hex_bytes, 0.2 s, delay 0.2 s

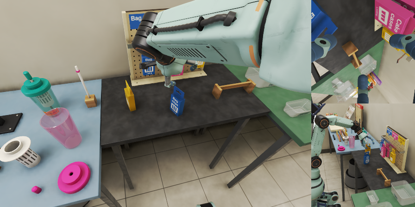R 85 316 474, 36 72 59, 39 -69 61, 83, tips 0 -49 147, 43 25 147, -43 24 147. Base. Camera 517, 0 72 69, 100 0 0

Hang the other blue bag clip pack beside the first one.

7D67257787E36D79256B2800800800800800800800800800800800800
